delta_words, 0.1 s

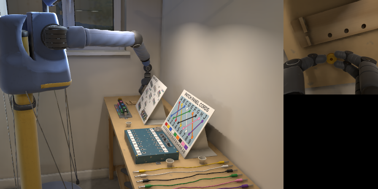R 62 677 2346, 0 100 0, -100 0 -1, 19, tips 0 -23 158, 15 19 160, -15 19 160. Base. Camera 1566, 1 27 96, 100 -2 0

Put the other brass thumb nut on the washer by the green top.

R left 16 up 12 near 21 ccw 4 close 15t500505498i500497499m500495498 B500500500
